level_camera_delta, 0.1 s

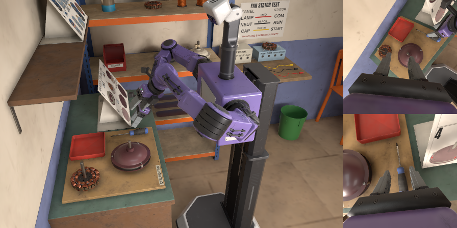R -209 889 1283, -53 84 -10, -18 0 98, 52. L -149 646 1047, -61 77 20, 71 41 58, 47. Base. Camera 988, -1 55 84, 100 1 0

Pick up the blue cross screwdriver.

R496508499500500500500 L500500500500500500500 B500500500
